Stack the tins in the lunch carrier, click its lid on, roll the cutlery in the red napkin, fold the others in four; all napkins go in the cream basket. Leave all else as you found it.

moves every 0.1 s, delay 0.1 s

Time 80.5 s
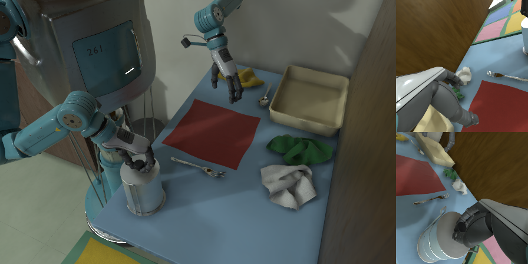C544 R459657380500600500600500493014t516531624i522562625m504559625e373644385 L518646445500600500441500581076t515499624i521407625m504408625e530596534

R499508499i499489497
Rm501495498
Rt501518495
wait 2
R499507500
R499505500
R499504500
R500502500
R500500500
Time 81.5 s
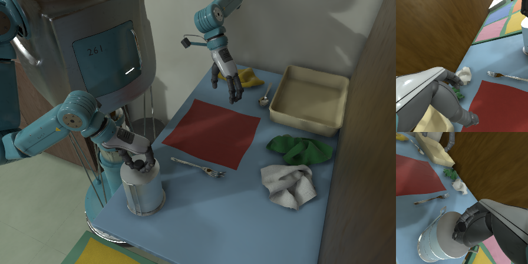C544 R458657380499600501600501493015t516531624i522563625m504559625e373644384 L518646445500600500441500581076t515499624i521407625m504408625e530596534

R499499500
hold
R500499500
Rt501517494
hold
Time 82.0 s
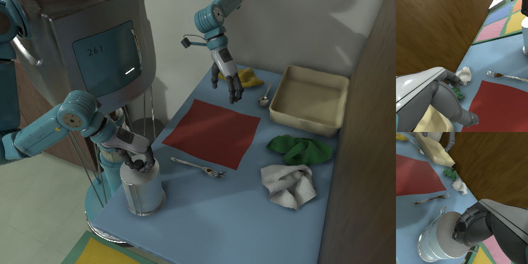C544 R458657380499600501600501493015t516531624i522563625m504559625e373644384 L518646445500600500441500581076t515499624i521407625m504408625e530596534

hold
Rt500509498i499494499m500497499
Rt500501500i500500501m500499500
R500500500t500499500i500501500m500501500
Rt500499500i500502500m500502500
Rt500499499i500502499m500503499
Rt500498500i500503500m500503500
R500500500t500491500i500510500m500512500
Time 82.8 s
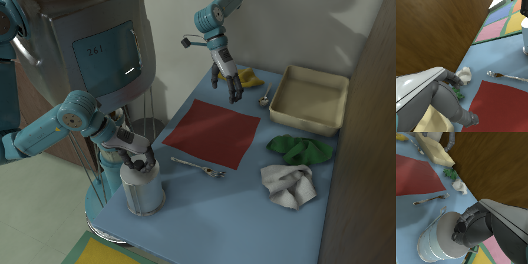C544 R458657380499600500600501493021t516528624i522565625m504562625e373644384 L518646445500600500441500581076t515499624i521407625m504408625e530596534

Rt499484500i499517500m500516500
Ri499517500m500519499
Rt500493500i500507500m500509500
Ri500499500m500502500 Lt500501500i500499500
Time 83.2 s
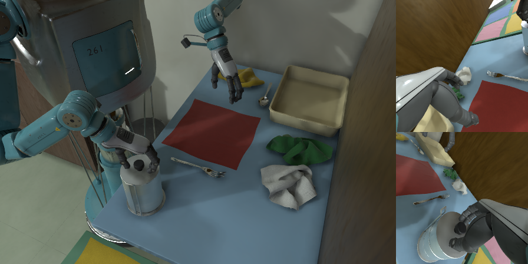C544 R458656380500600500600501493053t515514624i521582625m504581625e373644384 L518646445500600500441500581076t515499624i521407625m504408625e530596534

Rt500501500 Lt500505500i500495500m500497500
Lt500509500i500493501m500492501
Lt501510499i500489499m500488500
Lt500509499m500489500
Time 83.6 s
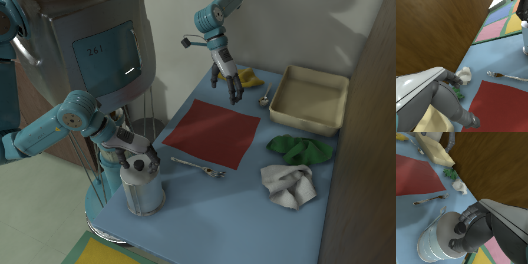C544 R458656380499600500600501493049t515515624i521579625m504579625e373644384 L518646445500600500441500581089t515506624i521400626m504402626e530596534

Li500495498
Lt500503499i500497499
hold
hold
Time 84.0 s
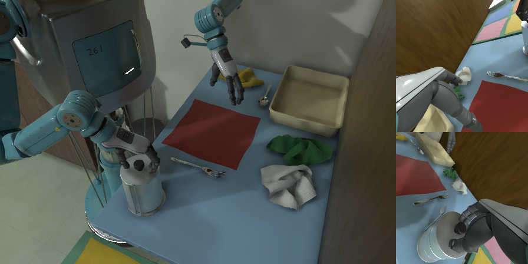C544 R458656380499600500600501493049t515515624i521579625m504579625e373644384 L518646445500600500441500581096t515512623i521395625m504394626e530596534

R500499500 L499501498500501500500
R500497500 L498503496500503500500t500496502i500502501m500502500
R500493500 L496506492500505500500t500495502i500501501m500501500
R500489500 L493508488500508500500t500491502i500504501m500502500
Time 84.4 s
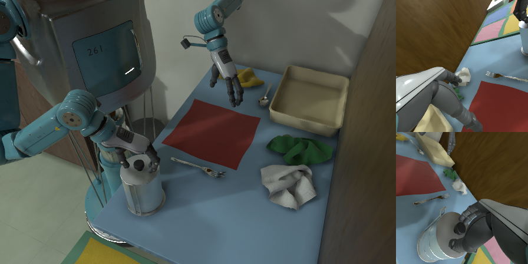C544 R458656380499600500600501493049t515515624i521579625m504579625e373643384 L517646444500600500444500583096t515510624i521395625m504395626e530596533

R500486500 L491510485500511500500t500496501i500505501m500503500
R500484499 L490512482500512500500t500496500i500504500m500506500
R501484498500501500500 L490514482500513500500i500500499m500504500
R502486497500502500500 L490514482500513500500t500497500i500499499m500505500
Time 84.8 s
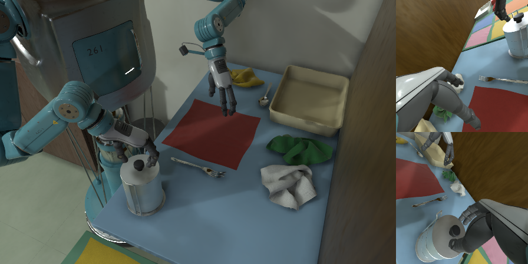C544 R458649379500600500600500492049t515515624i521579625m504579625e375642382 L513651437500600500458500591088t515505625i521404627m504399626e531599528

R504488494500503500500 L490514483499513500500t500493500i500503498m500504500
R505490492500504500500 L490514484499513500500t500493499m500506500
R506492490500505500500 L491515485500513500500t500507499m500510500
R507493489500505500500 L491515485500513500500t500511499i500505499m500506500
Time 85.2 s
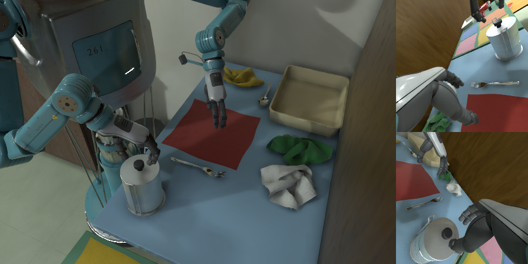C544 R460645377500600500599500488049t515515624i521579625m504579625e379640380 L509657430500600500476500597076t515497625i521409626m504405626e531603522

R507493489500505500500 L491515486500513500500i500504500m500505500
R507493489500505500500 L491515486500513500500i500505500m500505500
R507492488500505500500 L491515485500513500500i500504500
R506493488500505500500 L491515485499513500500i500506500m500506500e500502483
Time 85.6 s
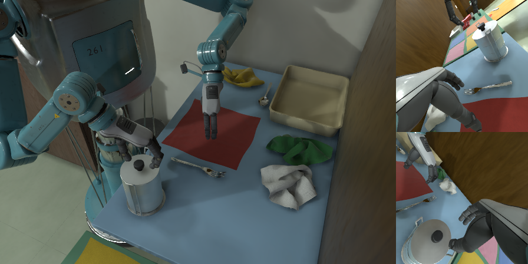C544 R463641372500600501598501480049t515515624i521579625m504579625e383638378 L505664424500600500496500600081t515509624i521413625m504413626e531606516

R506493488499506499500 L491515485499513500500m500505500
R507494489499506499500 L491516486500512500500i500505500m500505500
R507495488500507500500 L491518487500512500500i500505500m500505500
R506498486500508500500 L492520488500512500500i500505500m500505500
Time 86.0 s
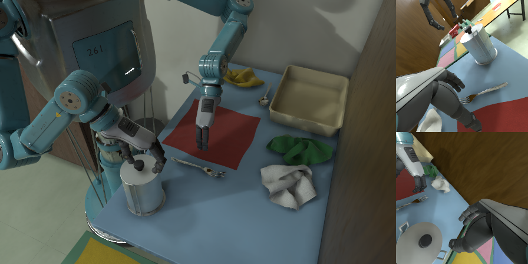C544 R466638366500600500595500470049t515515624i521579625m504579625e388636376 L501672417500600500517500599074t515509624i521420626m504419626e530608507

R506499485500510500500 L492521488500512500500i500505500m500506500
R506500485500510500500 L492522488500511500500i500505500m500506500
R505500486500509500500 L493521490500510500500i500505500m500506500
R505500487499508500500 L493519491500509501500i500505500m500505500
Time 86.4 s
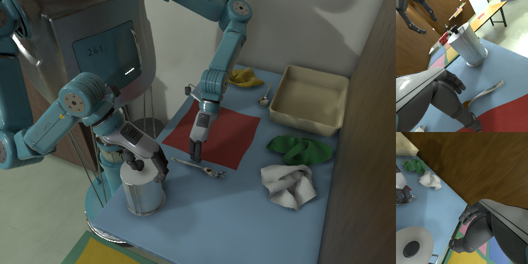C544 R468638360500600501591500458049t515515624i521579625m504579625e390635375 L498680412500600500531500595068t515509624i521425626m504426626e528610501

R504499491499506500500 L495514494500507501500t500495501i500502499m500501499
R502500495500504500500 L497509496500505500500t500498500i500502500m500502500
R501500498 Lt500494500
R500500499 Lt500490499i500501500
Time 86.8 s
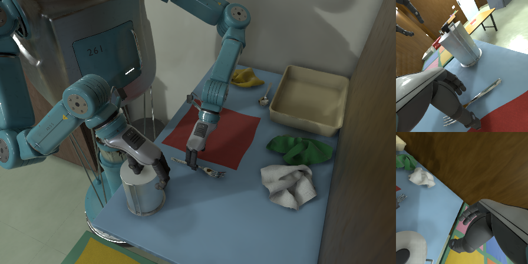C544 R470638357500600500587500451049t515515624i521579625m504579625e392634375 L496685410500600500541500591061t515505625i521429625m504429625e526612495

L500500500t500489500
Lt500489500
Lt500487500
Lt500487500
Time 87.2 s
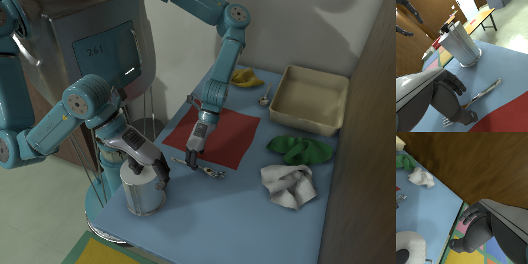C544 R470638357500600500587500451049t515515624i521579625m504579625e392634375 L496685410500600500540500591046t515491625i521430625m504430626e526612495

Lt500487500
Lt500497500i500502500m500501500
Lt500492499i500507499m500503499
Lt500498500i500501501m500501500
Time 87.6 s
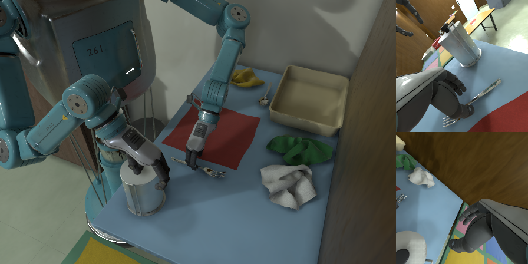C544 R470638357500600500587500451049t515515624i521579625m504579625e392634375 L496685410500600500540500591035t515481624i521432625m504431625e526612495

L500502500t500495500
L500505500t500498500i500499500m499500500
L500506500t500492499i500504499m500502499
L500506500t500498500i500499500m500499500
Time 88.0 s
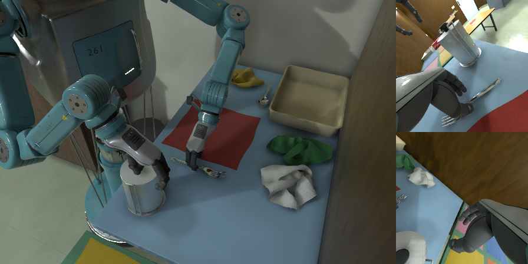C544 R470638357500600500587500451049t515515624i521579625m504579625e392634375 L496687410500600500540500592030t515477624i521432625m504432625e526612495

L500506500m500499500
L500506500
L500506500
L500506500
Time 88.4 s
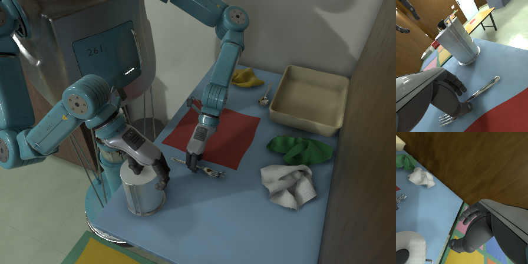C544 R470638357500600500587500451049t515515624i521579625m504579625e392634375 L496689410500600500540500591029t515475624i521431626m504431625e525614495

L499506500
L499505500
L500503500
L501503500
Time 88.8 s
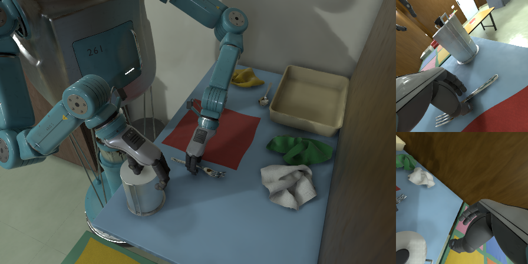C544 R470638357500600500587500451049t515515624i521579625m504579625e392634375 L496691410500600500540500591029t515475624i521431626m504431625e525615494

L501503500
L500504500
L500504500
L500503500
